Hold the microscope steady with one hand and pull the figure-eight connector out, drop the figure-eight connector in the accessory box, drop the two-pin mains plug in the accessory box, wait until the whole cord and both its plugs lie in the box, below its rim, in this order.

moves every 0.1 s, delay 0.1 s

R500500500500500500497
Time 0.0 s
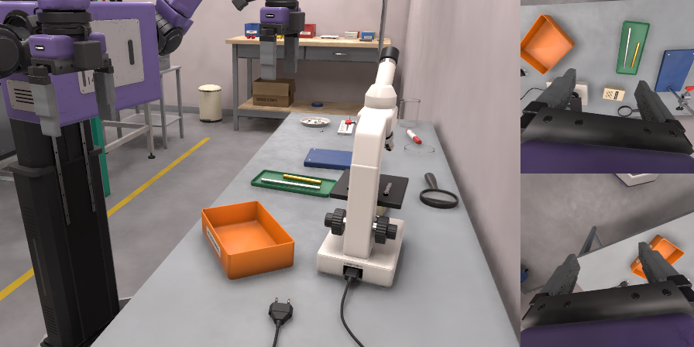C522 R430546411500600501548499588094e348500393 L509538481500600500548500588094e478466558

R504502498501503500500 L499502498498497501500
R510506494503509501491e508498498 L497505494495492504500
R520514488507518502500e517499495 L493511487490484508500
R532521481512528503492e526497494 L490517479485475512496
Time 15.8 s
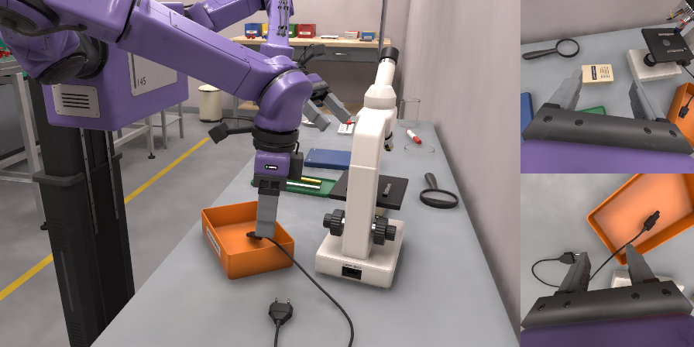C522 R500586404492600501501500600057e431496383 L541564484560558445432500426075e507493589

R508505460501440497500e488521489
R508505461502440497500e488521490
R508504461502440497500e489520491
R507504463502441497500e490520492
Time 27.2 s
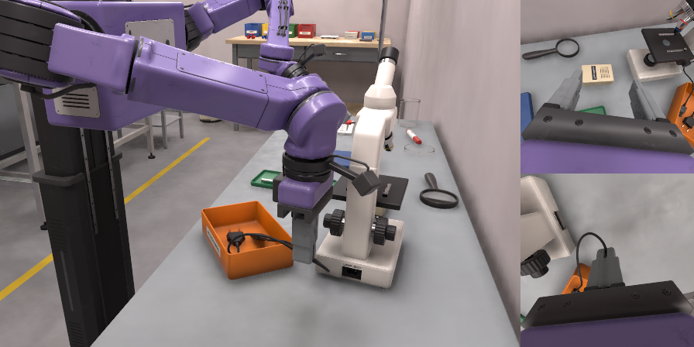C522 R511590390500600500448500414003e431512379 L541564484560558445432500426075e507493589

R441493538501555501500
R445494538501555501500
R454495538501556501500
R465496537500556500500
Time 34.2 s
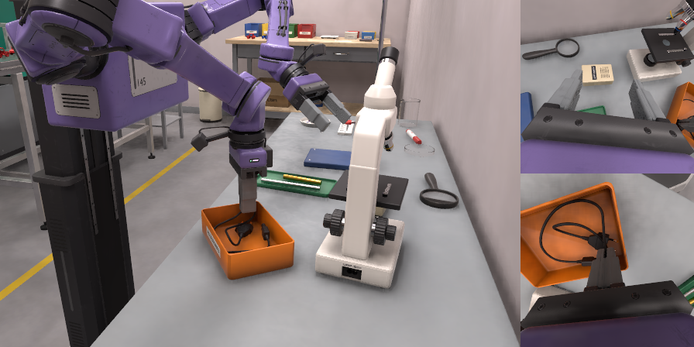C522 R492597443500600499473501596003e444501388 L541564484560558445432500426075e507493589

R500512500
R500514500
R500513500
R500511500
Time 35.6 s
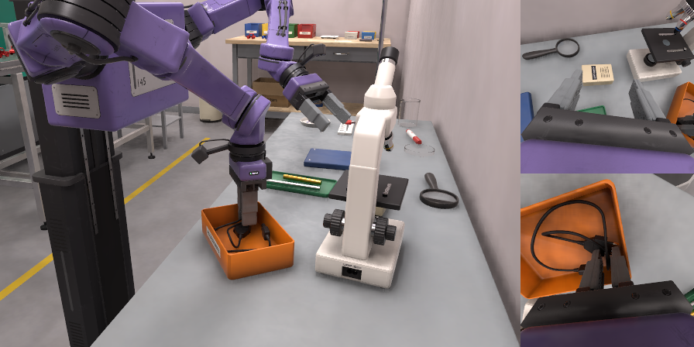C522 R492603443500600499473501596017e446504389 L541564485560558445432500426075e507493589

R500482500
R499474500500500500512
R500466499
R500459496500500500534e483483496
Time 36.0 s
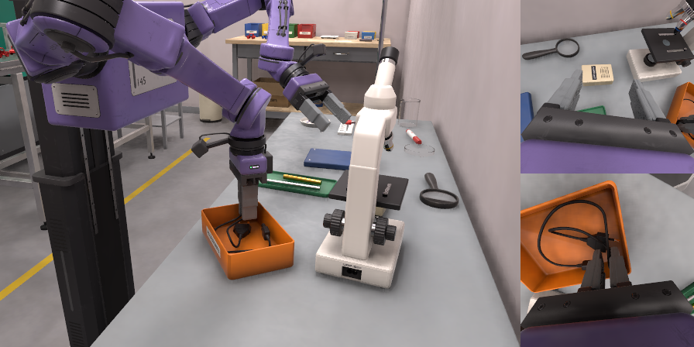C522 R492598442500600499473501596025e444502388 L541564484560558445432500426075e507493589

R500451493e478482494
R500445489500500501529e474481493
R499444488e473481494
R499447488500500501509e476482496
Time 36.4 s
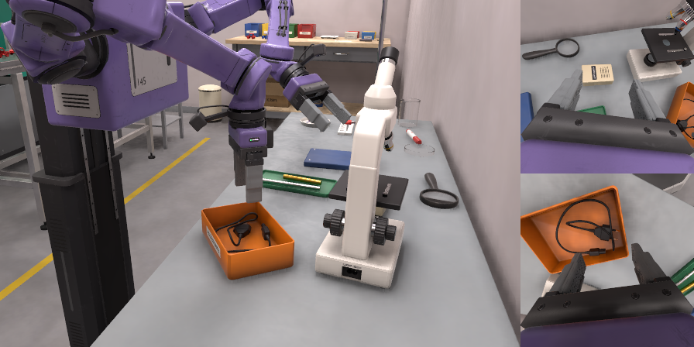C522 R492584440501600499473501596085e438496386 L541564484560558445432500426075e507493589

R499458491e481485498
R500470493e487490499
R500483496
hold
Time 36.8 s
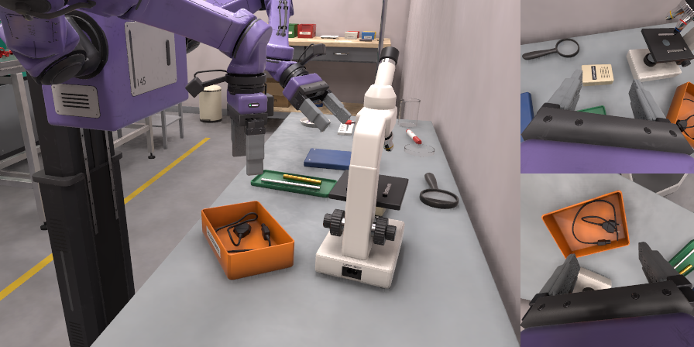C522 R492570437500600500473500596094e431492385 L541564484560558445432500426075e507493589

hold
hold
hold
hold
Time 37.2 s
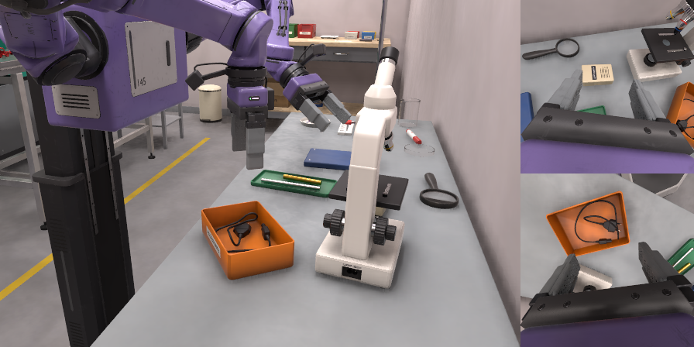C522 R492568437500600500473500596094e430491385 L541564484560558445432500426075e507493589

hold
hold
hold
hold
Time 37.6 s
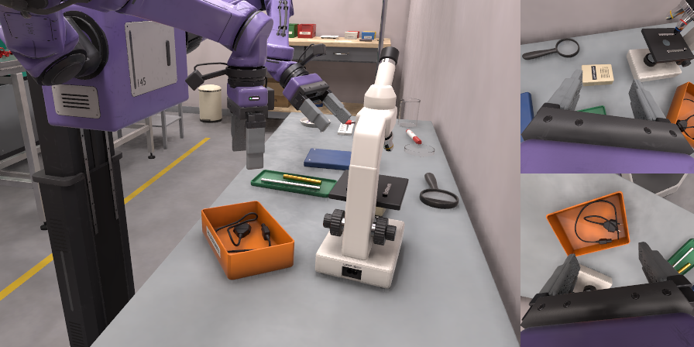C522 R492568437500600500473500596094e430491385 L541564484560558445432500426075e507493589

hold
hold
hold
hold
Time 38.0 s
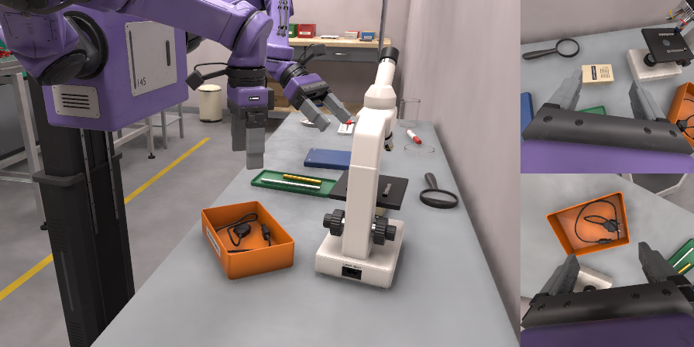C522 R492568437500600500473500596094e430491385 L541564484560558445432500426075e507493589

hold
hold
hold
hold
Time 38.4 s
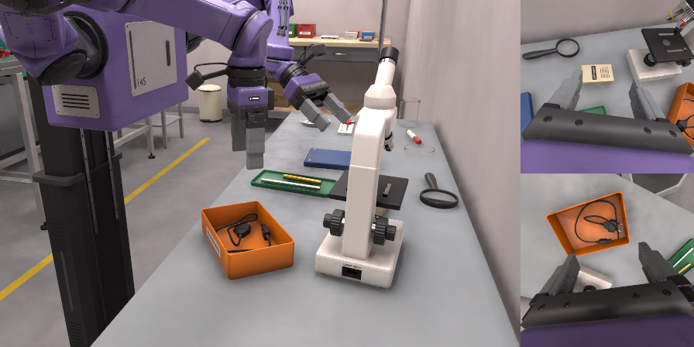C522 R492568437500600500473500596094e430491385 L541564484560558445432500426075e507493589

done
